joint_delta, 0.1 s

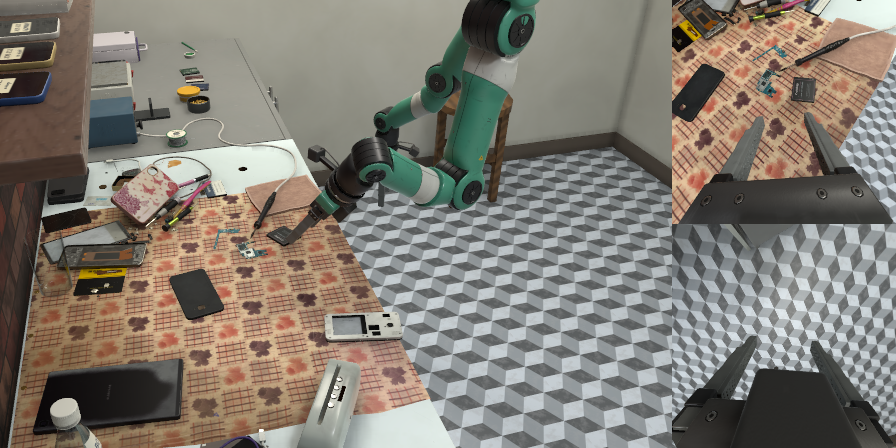R joints 25 19 36 0 -55 -25, 274 -327 533, 0 0 -100, 0 -100 0, 80. L joints 49 5 121 -144 107 -51, 316 355 835, 58 -20 -79, -32 -95 0, 59. Torso joints 219. Base. Camera -17 1420 1562, 21 -82 -54, -97 -25 0

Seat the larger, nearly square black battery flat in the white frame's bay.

R501500500501500499500 L394526459494473509500 B500500500
